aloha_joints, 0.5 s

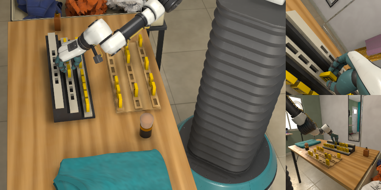R joints 19 26 59 -13 -58 42, 461 -567 91, -17 -20 -96, 69 -72 3, 19, tips 14 29 124, 24 63 125, 6 64 126, -10 42 58, -22 41 52. Torso joints 448. Base. Camera 1541 267 1322, -64 -30 -71, -48 87 6
[0.323, 0.461, 1.030, -0.220, -1.011, 0.739, 0.20, 0.014, 0.029, 0.124, 0.024, 0.063, 0.125, 0.006, 0.064, 0.126, -0.010, 0.042, 0.058, -0.022, 0.041, 0.052, 0.448, 0.000, 0.000, 0.000]

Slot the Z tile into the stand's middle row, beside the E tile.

[0.178, 0.555, 1.387, -0.027, -1.122, 0.526, 0.22, 0.015, 0.029, 0.124, 0.024, 0.065, 0.125, 0.006, 0.064, 0.126, -0.010, 0.041, 0.064, -0.021, 0.038, 0.058, 0.448, 0.000, 0.000, 0.000]
